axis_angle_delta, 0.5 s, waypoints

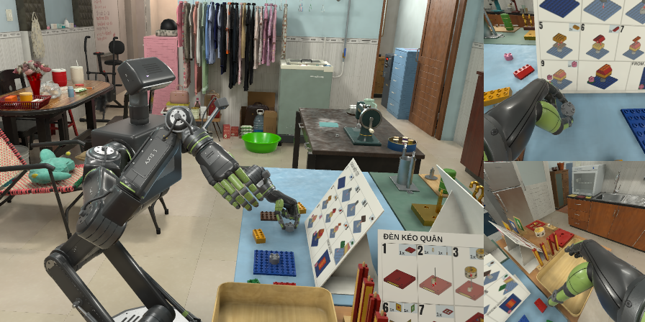R 528 -294 352, 50 41 -76, 64 -77 0, 96, tips 15 -12 123, 21 106 124, 4 106 125, -13 107 122, -28 104 102. L 512 175 26, 34 -52 -78, -83 -56 0, 15, tips 14 -25 124, 17 -65 125, 6 -44 67, -10 -41 60, -21 -40 54. Base. Camera 850 -1145 739, -35 88 -33, 92 38 3

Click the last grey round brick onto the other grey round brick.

right position: 0.0 0.0 0.0; thumb: 0.0 0.0 0.0
left position: 0.3 -3.2 9.6; rotation: -0.07 0.01 -1.00 7.8; gripper: 0.0; thumb: 0.6 -3.1 -1.1; index: 0.3 3.0 -1.3; middle: 0.0 0.0 -0.4; ring: 0.0 -0.1 -0.4; little: 0.0 -0.1 -0.2
base: 0.0 0.0 0.0
